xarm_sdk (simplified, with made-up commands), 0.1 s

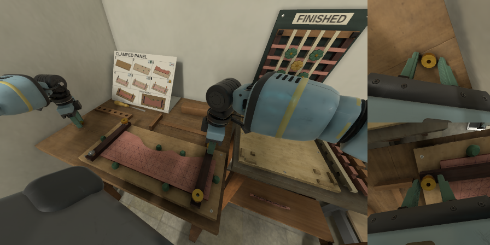R 511 86 869, 0 1 -100, -98 -21 0, 38. L 375 736 815, -1 0 -100, 55 84 0, 42. Base. Head 29 41. Camera 215 40 1230, 66 36 -66, 48 -88 0
right.set_servo_cartesian([511.3, 85.8, 869.3, -180.0, 0.3, -77.7])
right.set_gripper_position(293)
left.set_servo_cartesian([375.3, 735.5, 814.7, -179.9, -0.4, 146.9])
left.set_gripper_position(324)
base.move(0.0, 0.0, 0.0)
head.move(28.5, 41.3)

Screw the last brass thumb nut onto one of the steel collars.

right.set_servo_cartesian([511.6, 86.0, 869.5, -180.0, 0.3, -77.7])
left.set_servo_cartesian([375.3, 735.5, 815.7, -179.9, -0.4, 146.8])
left.set_gripper_position(15)
base.move(-0.1, 0.2, 0.0)
